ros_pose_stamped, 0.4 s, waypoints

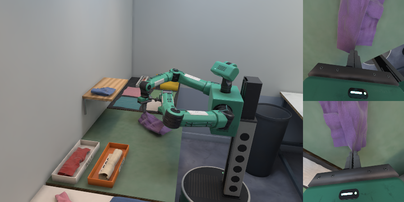R 650 -36 901, 0 1 -100, 66 75 1, 3. L 465 126 911, 1 -1 -100, -66 -75 0, 0. Base. Camera 316 1724 1754, 14 -91 -39, -98 -18 5
right_pose: {position: {x: 0.6501, y: -0.0359, z: 0.9007}, orientation: {x: -0.354, y: -0.935, z: -0.004, w: 0.000}}
right_gripper: {position: 0.0026}
left_pose: {position: {x: 0.4649, y: 0.1256, z: 0.9114}, orientation: {x: 0.935, y: -0.353, z: 0.005, w: 0.001}}
left_gripper: {position: 0.0002}
base: {forward: 0.0000, left: 0.0000, turn_left: 0.000}

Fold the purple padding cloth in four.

right_pose: {position: {x: 0.6368, y: -0.0506, z: 0.8838}, orientation: {x: -0.345, y: -0.939, z: -0.003, w: 0.001}}
right_gripper: {position: 0.0043}
left_pose: {position: {x: 0.4480, y: 0.1087, z: 0.8930}, orientation: {x: 0.938, y: -0.347, z: 0.004, w: 0.002}}
left_gripper: {position: 0.0007}
base: {forward: -0.0001, left: 0.0002, turn_left: 0.000}
